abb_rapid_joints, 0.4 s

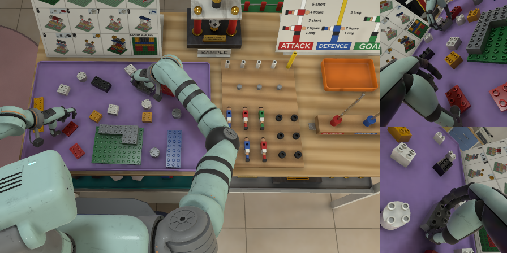R joints 57 30 -50 64 94 -63 -17, 578 -75 830, 0 0 -100, 43 90 0, 43, tips 13 12 104, 20 67 105, 6 67 105. L joints 37 62 -52 116 69 -52 39, 425 167 848, -10 -14 -99, -80 60 -1, 37, tips 13 -6 95, 13 -73 96, 5 -37 62. Torso joints 272. Base. Camera 19 -237 1949, 35 0 -94, 1 -100 0
T_ROB_R: MoveAbsJ [57.2,29.6,-49.7,64.5,94.0,-62.6,-17.5], vmax, fine, tool0;
T_ROB_R: g_MoveTo 42.6;
T_ROB_R: Set_thumb [12.8,11.8,104.3];
T_ROB_R: Set_index [19.8,67.0,105.1];
T_ROB_R: Set_middle [5.7,67.0,104.9];
T_ROB_L: MoveAbsJ [36.7,62.4,-52.1,115.8,68.9,-51.9,39.5], vmax, fine, tool0;
T_ROB_L: g_MoveTo 36.7;
T_ROB_L: Set_thumb [12.8,-5.5,94.8];
T_ROB_L: Set_index [12.9,-73.1,95.6];
T_ROB_L: Set_middle [5.0,-36.7,62.2];
Set_torso [271.8];
Set_base [0.0,0.0,0.0];

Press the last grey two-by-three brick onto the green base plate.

T_ROB_R: MoveAbsJ [56.8,33.8,-51.8,80.5,93.3,-66.9,-7.8], vmax, fine, tool0;
T_ROB_R: g_MoveTo 27.9;
T_ROB_R: Set_thumb [13.9,30.6,101.3];
T_ROB_R: Set_index [19.7,57.2,104.0];
T_ROB_R: Set_middle [5.5,57.0,102.9];
T_ROB_L: g_MoveTo 37.2;
T_ROB_L: Set_thumb [12.9,-5.1,94.6];
T_ROB_L: Set_index [13.0,-73.1,95.5];
T_ROB_L: Set_middle [5.0,-36.7,62.7];
Set_base [0.1,-0.1,0.0];
